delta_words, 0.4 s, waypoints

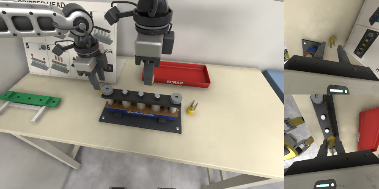R 19 225 258, 0 100 0, 16 0 99, 25. L -157 328 345, 0 100 0, 16 0 99, 40. Base. Head 1 49. Camera 1250, 0 76 65, 100 0 0

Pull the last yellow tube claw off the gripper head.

R right 76 down 60 away 33 tipaway 0 close 10 L right 8 up 26 near 12 cw 28 B500500500
